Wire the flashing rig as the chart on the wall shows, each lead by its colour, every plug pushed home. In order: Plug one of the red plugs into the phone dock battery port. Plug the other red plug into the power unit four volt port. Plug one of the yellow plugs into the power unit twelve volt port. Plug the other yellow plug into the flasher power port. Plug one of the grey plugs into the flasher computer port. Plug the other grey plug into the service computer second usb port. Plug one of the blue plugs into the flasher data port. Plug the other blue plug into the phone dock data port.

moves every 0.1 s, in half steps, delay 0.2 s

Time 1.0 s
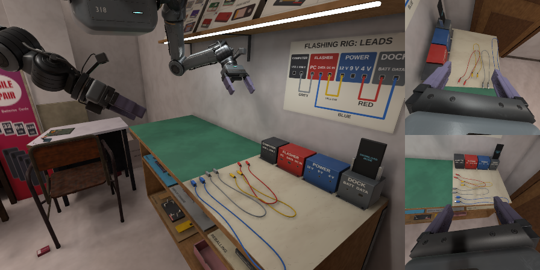C522 R455539388578557528550472418094e334463376 L541538463530568433411494455094e466513557

hold
L495502496497500501500
L483506479492500503500
L464514453482502505500e460504487
L448520431472500505500e438502481
L440520423467496505500e417500470
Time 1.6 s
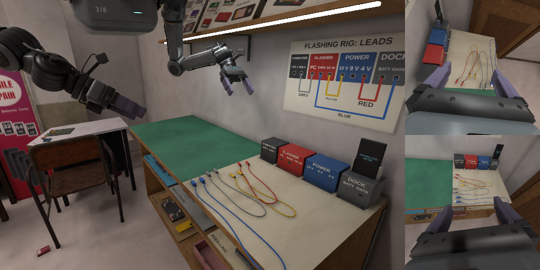C522 R455539388578557528550472418094e334463376 L535540455527561426411487456094e462513555

L439516425466490502500e411498463
L451510434470486500500e417492465
L462508452478486499500e434490471
L477504472487490499500
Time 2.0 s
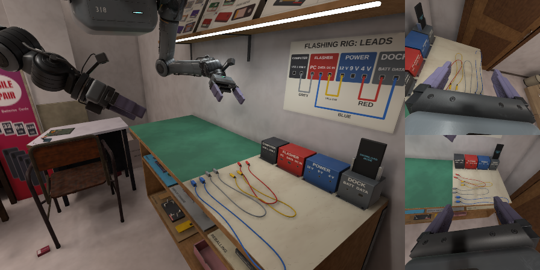C522 R454540388577557528550472418094e334463376 L524543441531545417414476455094e444513548

L490502489
hold
hold
hold
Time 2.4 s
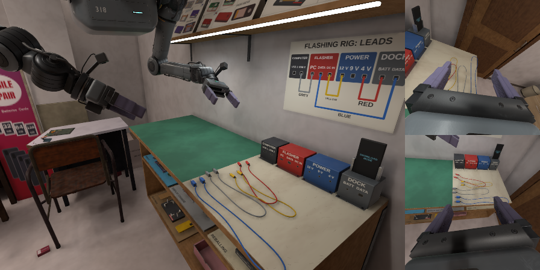C522 R455539388578557528550472418094e334463376 L521544438535540416416474452094e438512545

L500498500
L504490500498498499500e509500510
L513474501492496499500e520498524
L518456504487494499500e533496539
L521438503483494499500e547492552
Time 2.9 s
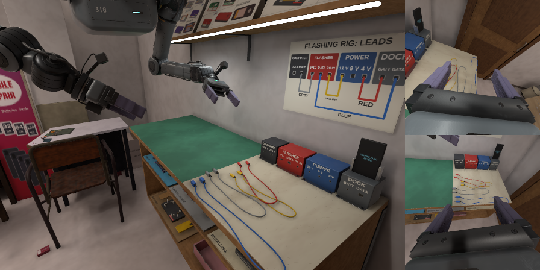C522 R454539388578557528550472418094e334463376 L522541438537538415417473452094e440512548

L516422498476496500500e558486561
L508414497473498501500e564480563
L497414497472500503500e565478562
L488422497472502505500e563474556
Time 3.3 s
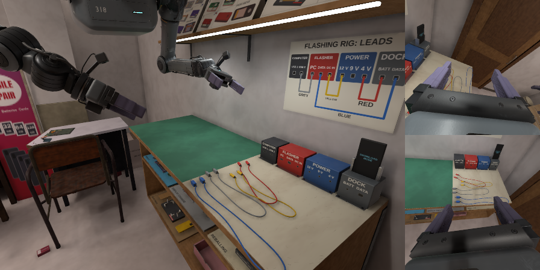C522 R455539388578557528550472418094e334463376 L526525438540524411418465454094e453509560

L484432497475502506500e554476546
L483448499482502507500e541480531
L487470499489502504500e524486520
L494488499496502500500
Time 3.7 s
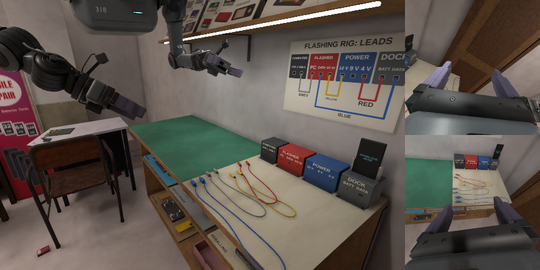C522 R455539388578557528550472418094e334463376 L523510437537510408420454463094e465504570

hold
hold
L502500501
hold
R498498495
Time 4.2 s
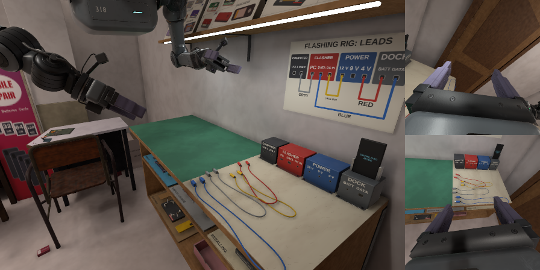C522 R455539388578557528550472418094e334463376 L522508437537508407419453464094e466503571

R495492482501498503500
R486480463501498507500
R477466444501498512500
R466452428502498514500
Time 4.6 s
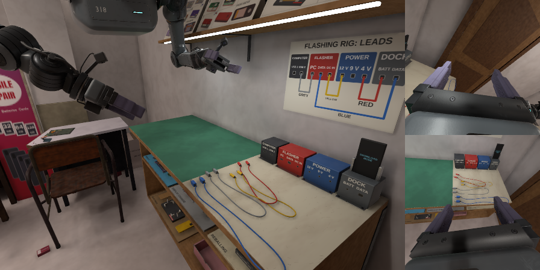C522 R454538385576558529551473418094e334461376 L522508437537508407419453464094e466503571

R460436417505500518500e491440490
R452424415509504519500e491438491
R449414418510506517500e486442498
R447410428512508516500e486440502
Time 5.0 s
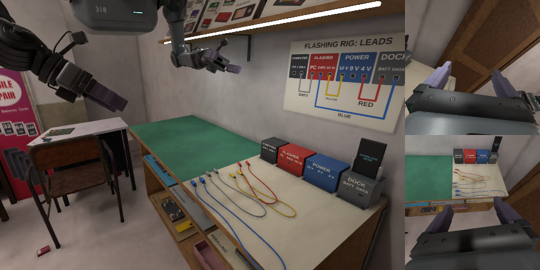C522 R446526369569565531554482418094e331449374 L522508437537508407419453464094e466503571

R450412440512510516500
R457422454512510512500
R467442470509508509500
R481464485506504505500
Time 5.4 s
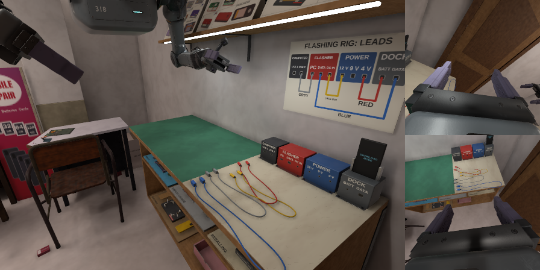C522 R434507354564570532549495413094e328439375 L522508437537508407419453464094e466502571

R492484492
hold
hold
hold
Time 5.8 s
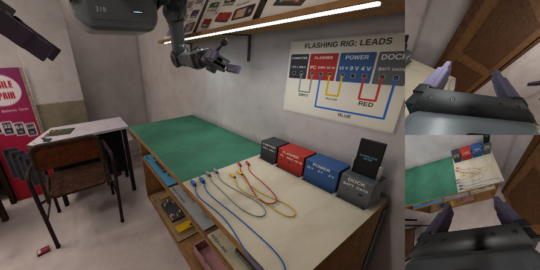C522 R431500351563571533547500412094e327437375 L522508437537508407419453464094e466502571

R499500502
hold
R500506500e497502501 L500506500e500510500
R501512498e499510502 L500512500e500516500
R500518500e499520502 L500520500e500522500
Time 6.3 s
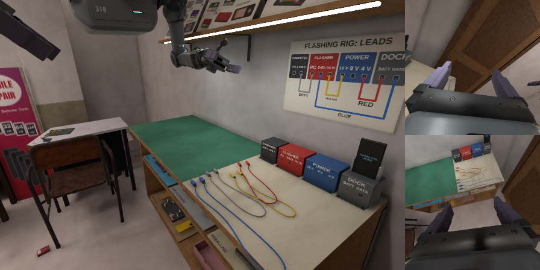C522 R430500351563571533547500412094e327437375 L522508437537508407419453464094e466503571

R500526500e497526501 L500526500e500526500
R500534500e497534501 L500532500e500534500
R500538500e500538500 L500538500e500538500
R500544500e500542500 L500546500e500540500
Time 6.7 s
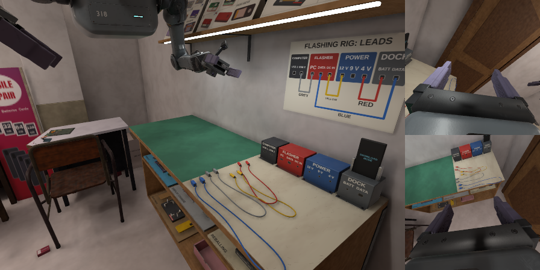C522 R430505351563571533547500412094e327443375 L522514437537508407419453464094e466509571

R500550500e500544500 L500552500e498542499
R500548500e500544500 L500548500e498542499
R500544500e500542500 L500542500e500540500
R500540500e500540500 L500538500e500540500
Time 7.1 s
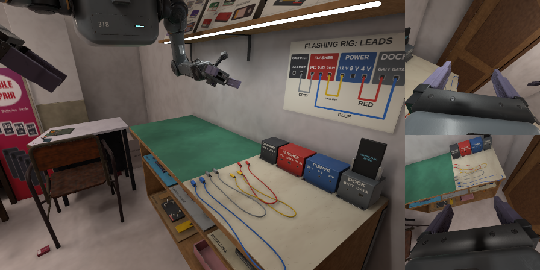C522 R430516351562571533547500412094e327452375 L522524437537508407419453464094e466518571

R500540500e499540502 L500538500e500540500
R500540500e499540502 L500540500e500540500
R500538500e499538502 L500538500e500540500
R500540500e499540502 L500540500e500540500
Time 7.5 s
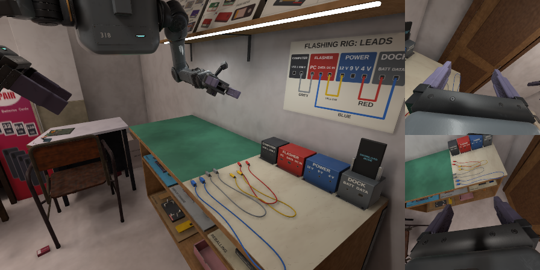C522 R430526351563571533547500412094e327461375 L522534437537508407419453464094e466527571

R500538500e499540502 L500538500e500540500
R500540500e500540500 L500540500e500540500
R500540500e500540500 L500540500e500540500
R500540500e500540500 L500540500e502540501
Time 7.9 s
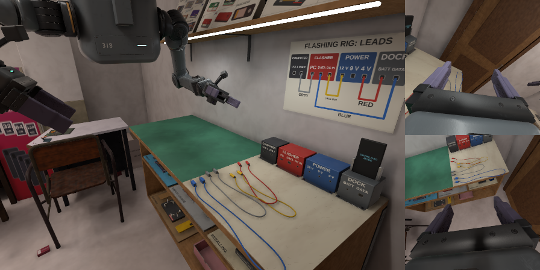C522 R430534351563571533547500412094e327470375 L522542437537508407419453464094e466536571

R500540500e500540500 L500542500e500540500
R500540500e500540500 L500540500e500540500
R500540500e499540502 L500538500e500540500
R500538500e499540502 L500538500e500540500
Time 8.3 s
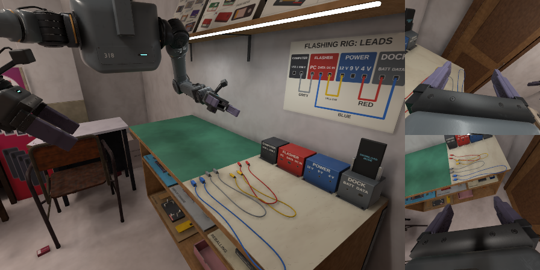C522 R430543351562571533547500412094e327479375 L522551437537508407419453464094e466545571

R500538500e499540502 L500538500e500540500
R500540500e500540500 L500540500e500540500
R500540500e500540500 L500540500e500540500
R500542500e500540500 L500542500e500540500
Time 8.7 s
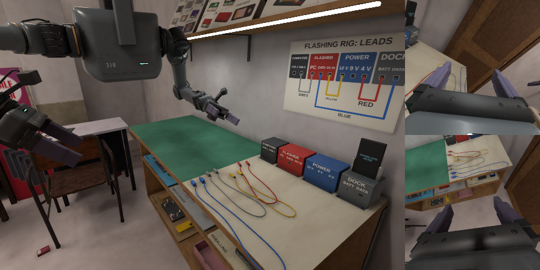C522 R430552351563571533547500412094e327488375 L522560437537508407419453464094e466554571

R500540500e500540500 L500540500e500540500
R500540500e500540500 L500540500e500540500
R500540500e500540500 L500540500e500540500
R500540500e500540500 L500540500e500540500
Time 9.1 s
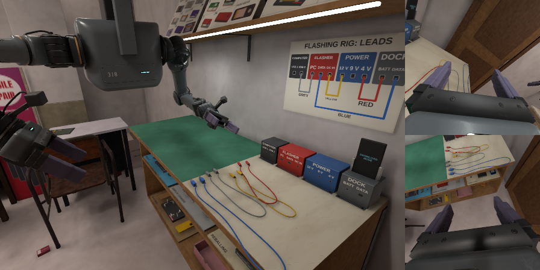C522 R430562351563571533547500412094e327497375 L522570437537508407419453464094e466563571

R500540500e500540500 L500540500e500540500
R500538500e499540502 L500538500e500540500
R500538500e499540502 L500538500e500540500
R500540500e500540500 L500540500e500540500
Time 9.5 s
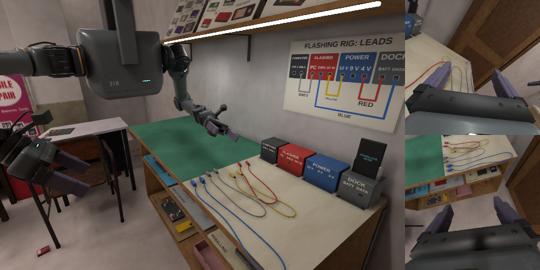C522 R430570351563571533547500412094e327506375 L522578437537508407419453464094e466572571

R500540500e500540500 L500540500e500540500
R500540500e500540500 L500538500e500540500
R500540500e500540500 L500540500e500540500
R500538500e499538502 L500538500e502540501
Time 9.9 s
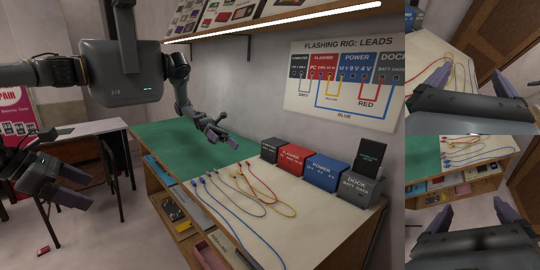C522 R430578351563571533547500412094e327515375 L522587437537508407419453464094e466581571

R500532500e497538501 L500534500e502540501
R500524500e497534501 L500526500e502536501
R500518500e499522502 L500518500e502524501
R501512498e500510500 L500512500e500512500
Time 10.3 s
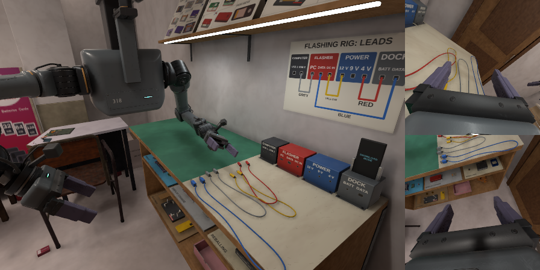C522 R430586351563571533547500412094e327523375 L522595437537508407419453464094e466589571

hold
hold
hold
B500500502
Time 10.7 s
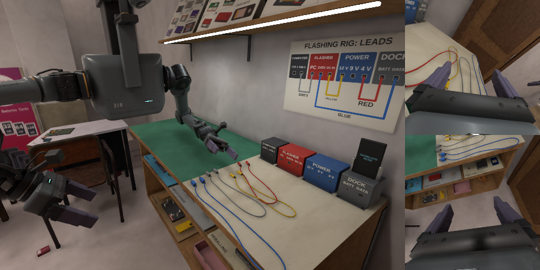C522 R430588351563571533547500412094e327524375 L522596437537508407419453464094e466591571

B501499509
B503497518
B504496527
B505495536
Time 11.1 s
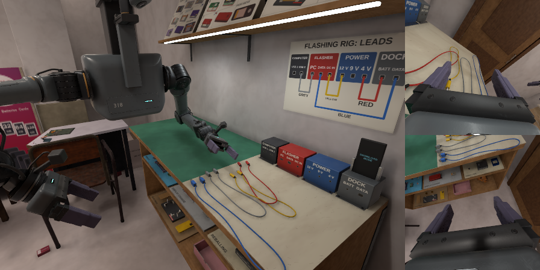C522 R434588351562571535549500413094e330524372 L523596440539508408420453462094e464591572

B506494544
B507493551
B508492558
B508491564
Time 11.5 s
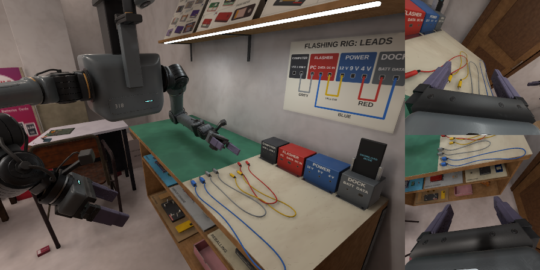C522 R455588352555571544562500422094e346524359 L529596453553508415427453450094e452591575

B509490568
B510490572
B511490576
L503500499498500499500 B511490579
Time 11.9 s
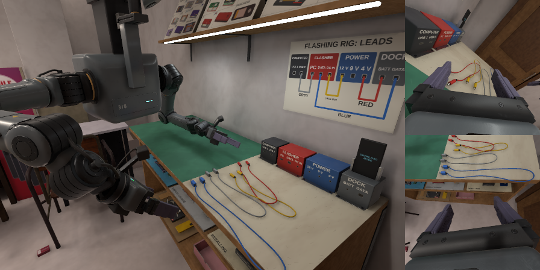C522 R479588357546571554576500434094e374524342 L533597470567508427438453438094e433591576

B511489580
R499500502 B511489580
L498500499 B511489579
B511490576
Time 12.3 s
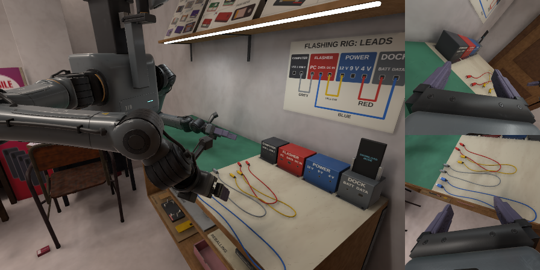C522 R509588371532571563589500455094e411524331 L534597494583507445455453425094e411591571

B510490574
B510490570
B509491565
B508492559
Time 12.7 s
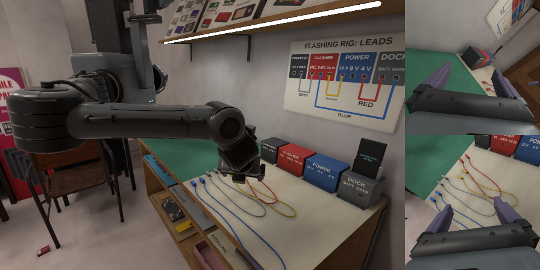C522 R533588390516571569597500477094e447524329 L529596516594507466473453416094e392591563

B507493554
B506494547
B505494538
B504495530
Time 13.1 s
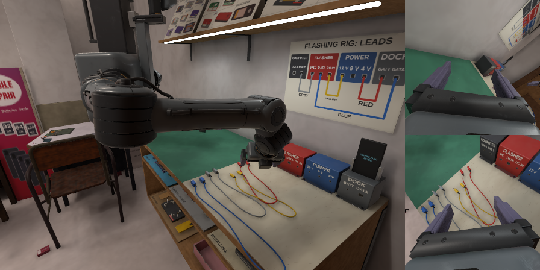C522 R548588408504571571600500493094e473524332 L523596531598507482488453413094e379591554

B503497521
B502499512
hold
hold
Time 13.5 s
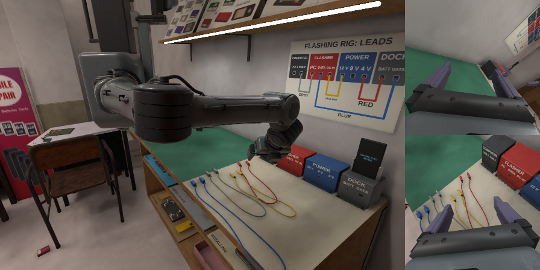C522 R553588416500571571600500500094e484524335 L519596537599507489494453412094e375591549

hold
hold
hold
R500504509500498500495
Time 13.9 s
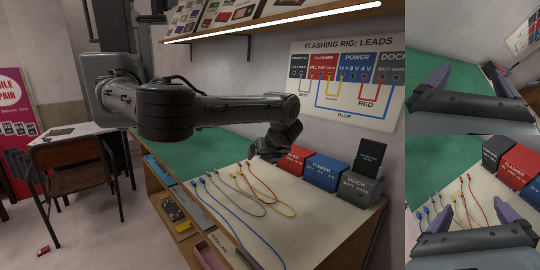C522 R553588415500571571600500500094e484524335 L519596536599507489494453412094e375591549

R500510520500498500481
R498518539500494500500
R497524556500492500467
R499532572498490499500
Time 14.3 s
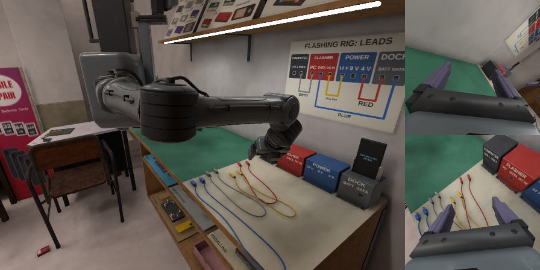C522 R553590420498571571600500503075e486525337 L519596536599507489494453412094e375591549

R498538582498488499473
R497540586500488500500
R496540582500488500482
R498538569498488499500
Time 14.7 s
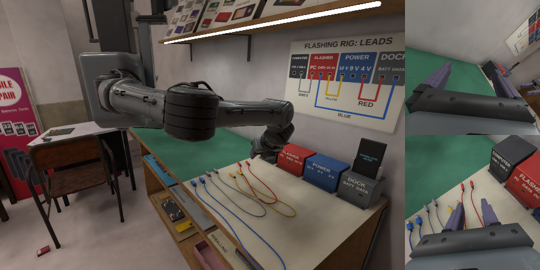C522 R552599440491571570599500513027e496529346 L520596537599507489494453412094e375591549

R500534555500492500497
R500530535501494498500
R499528517
R499520508500498500500
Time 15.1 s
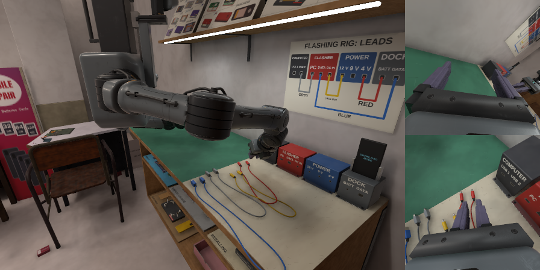C522 R552607450487571569598500519019e504533356 L520596537599507489494453412094e375591549

R498516504
R499512502
R500508500
R500504500
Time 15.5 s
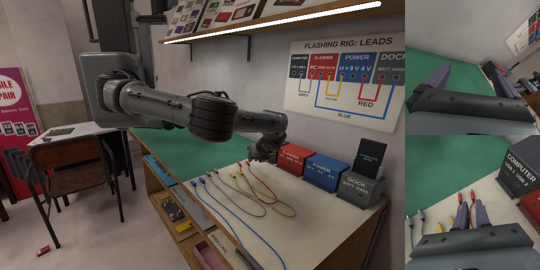C522 R552610451486571569598500520019e504534357 L520596537599507489494453412094e375591549

R500504500
R501504498
hold
R500502500
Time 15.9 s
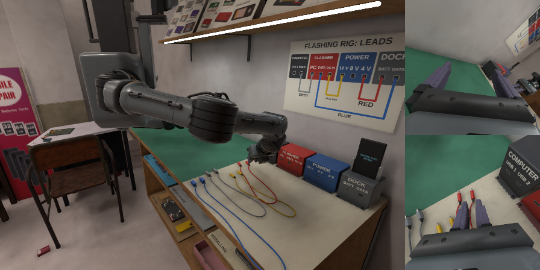C522 R552611451486571569598500520019e505535358 L519596537599507489494453412094e375591549

hold
hold
hold
R499502508
R496508518
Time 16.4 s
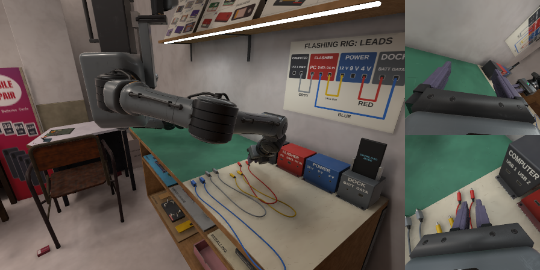C522 R552611451486571569598500520019e505535358 L519596536599507489494453412094e375591549

R493516534
R490522546
R492528542
R495530526
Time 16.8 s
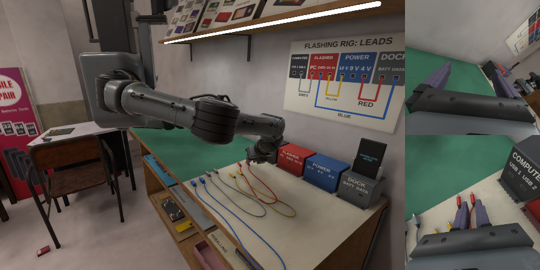C522 R550614458486571569598500520019e507538362 L519596536599507489494453412094e375591549

R497524512
R500516504
hold
hold
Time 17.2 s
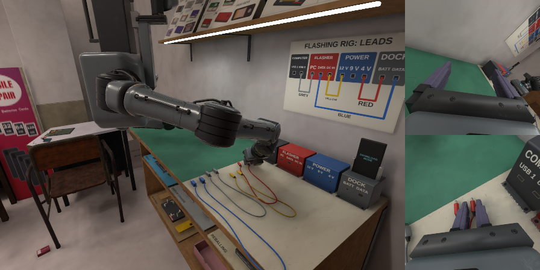C522 R550620462486571569598500520019e508541365 L519596536599507489494453412094e375591549

R498500499498500499481
hold
R500500500500500500500
hold
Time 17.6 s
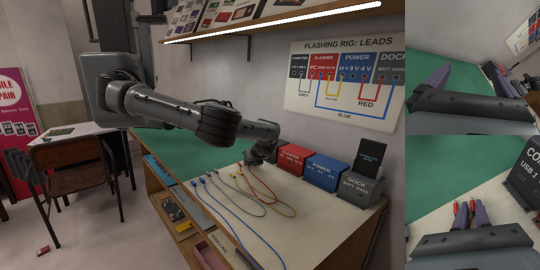C522 R549620462486572568598500520012e508540365 L519596537599507489494453412094e375591549

hold
hold
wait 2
R500490500
R500476500500502500500
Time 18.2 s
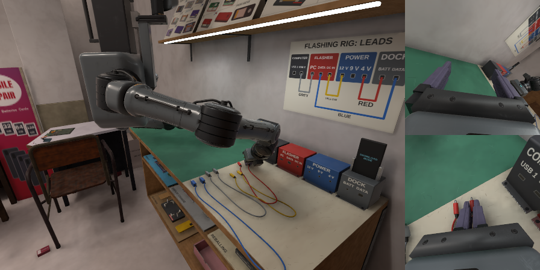C522 R550620462486572568598500520010e508541365 L519596536599507489494453412094e375591549

R503458499500510500500
R505444498500516500500
R517444486500524500500
R528456471500530500500e480482462
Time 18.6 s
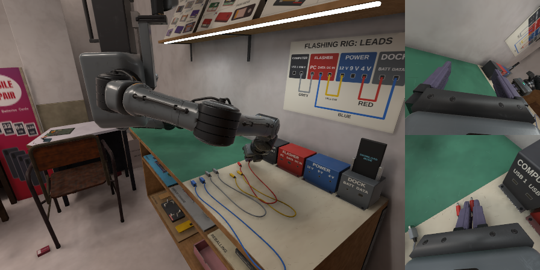C522 R550611462491572569599500513010e506537361 L519596537599507489494453412094e375591550

R545472448500532500500e474486460
R560486428500534500500e475496463
R569494419502534501500e474496464
R570496417501534498500e474498469
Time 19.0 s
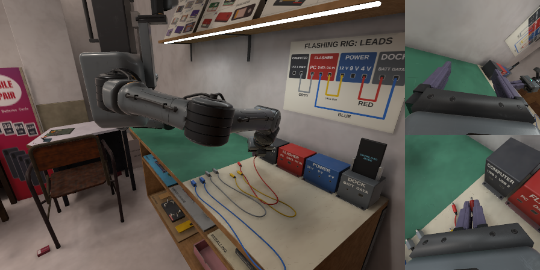C522 R560604451508572569599500488010e501535352 L519597536599507489494453412094e375591550

R570496417501534498500
R568498416500534500500
R569498415500534500500
R571496415500534500500
